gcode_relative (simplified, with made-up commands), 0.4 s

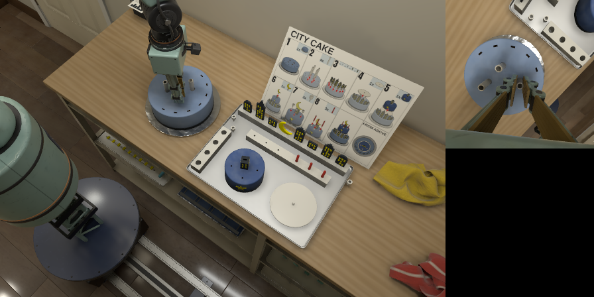R 487 -282 122, -1 0 -100, -87 -49 0, 15. Base. Camera 18 -824 1044, 37 30 -88, 58 -81 -3

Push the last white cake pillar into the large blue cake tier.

G91 G1 X0.0 Y0.0 Z0.0 A0.0 B0.0 C0.0 S28.0
